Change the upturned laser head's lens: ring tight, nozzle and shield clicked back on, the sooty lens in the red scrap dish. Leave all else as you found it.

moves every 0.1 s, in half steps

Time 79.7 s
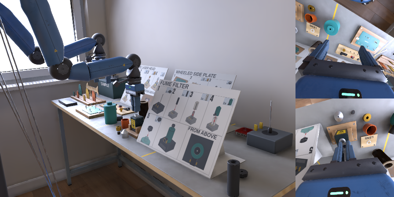C513 R482591546500600500444500583013e411531508 L433564607500600500424500565094e358520583

R502508484
R501506494
hold
hold
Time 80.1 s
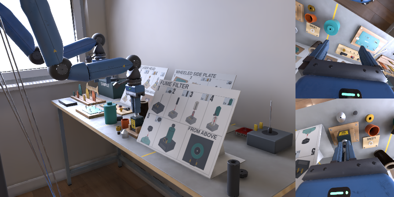C513 R482592544500600500444500583013e411531508 L433564607500600500424500565094e358520583

R500502500
R500504500
R500506500
R500508500
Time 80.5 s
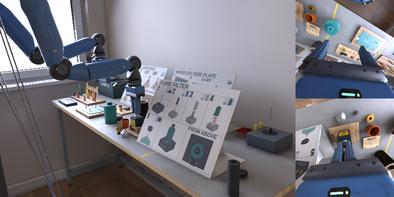C513 R482593544500600500444500583013e411531508 L433564607500600500424500565094e358520583

R500506500
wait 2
R500500500
R500502500500500500513
hold
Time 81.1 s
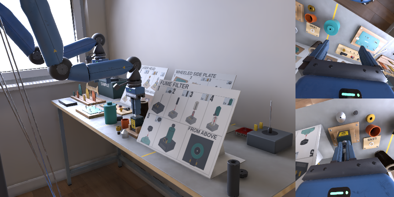C513 R482594544500600500444500583013e411531508 L433564607500600500424500565094e358520583

R500502500
hold
hold
hold
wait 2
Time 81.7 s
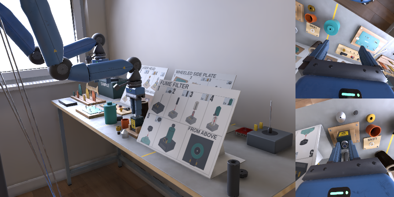C513 R482594544500600500444500583026e411531508 L433564607500600500424500565094e358520583

R493472503
R482450509500500500518
R456474526
R431514540
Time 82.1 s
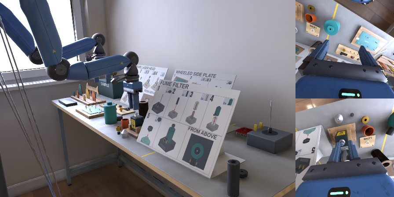C513 R478588547500600500444500583026e408532507 L433564607500600500424500565094e358520583

R426546545
R433564542
R442570536
R451566529
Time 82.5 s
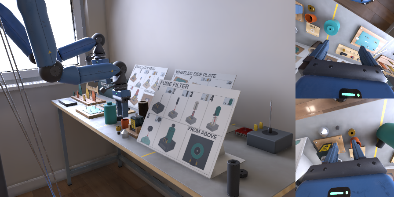C513 R463601556501600499444501583044e402533505 L433564607500600500424500565094e358520583

R464556521
R476546512
R489530508
R495518503
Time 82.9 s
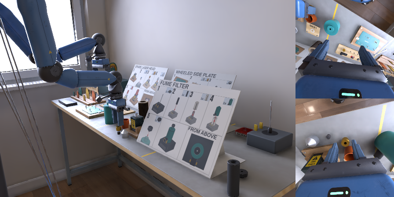C513 R457611560500600500444501583044e402533506 L433564607500600500424500565094e358520583

R498508500
hold
R500500500
hold
R500502500
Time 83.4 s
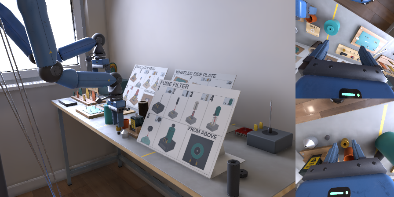C513 R457613560500600500444500583044e402533506 L433564607500600500424500565094e358520583

R500512500
R500524500
R500524500
R500516500
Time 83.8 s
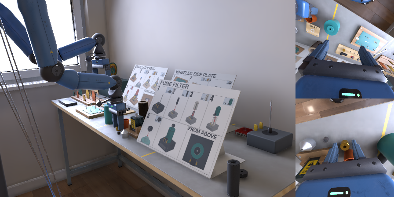C513 R457616560500600500444500583044e403532507 L433564607500600500424500565094e358520583

R500506500
hold
hold
R500500500500498500472
hold
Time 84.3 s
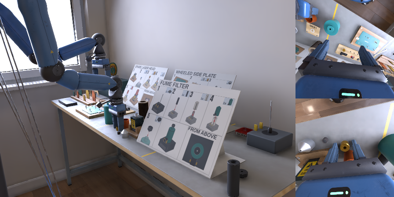C513 R457618560500600500443500582044e403532507 L433564607500600500424500565094e358520583

R500502500
hold
hold
R500498500
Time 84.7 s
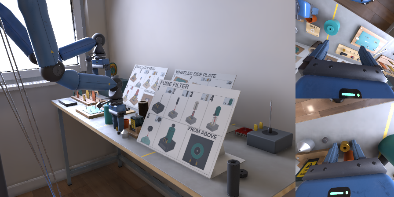C513 R457618560500600500443500582044e403532507 L433564607500600500424500565094e358520583

hold
hold
hold
hold
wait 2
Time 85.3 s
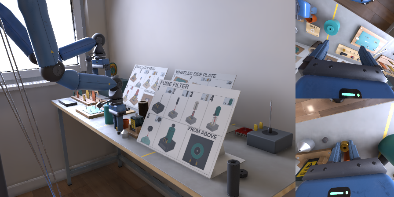C513 R457618560500600500443500582027e403532507 L433564607500600500424500565094e358520583

R502468498
R509436493500494500500
R524418486500458500500
R538412476500420502500
